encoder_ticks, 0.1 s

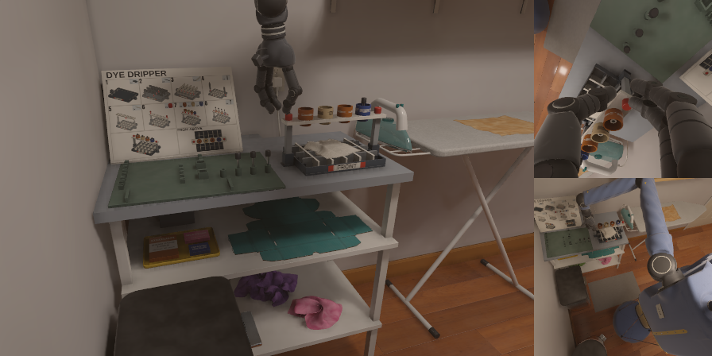R joints 63 112 -91 99 -69 -3 142, 220 -943 196, -15 -10 -98, 45 -89 3, 19, tips 0 -22 176, 15 20 178, -15 20 178. Torso joints 925. Base. Camera 619 -34 402, -34 -86 -39, -93 37 0
2765,3319,1008,3174,1258,2019,3661,19,0,-22,176,15,20,178,-15,20,178,925,0,0,2048

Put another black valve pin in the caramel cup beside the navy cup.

2781,3261,991,3138,1256,2005,3693,20,0,-22,176,15,20,178,-15,20,178,926,0,0,2048
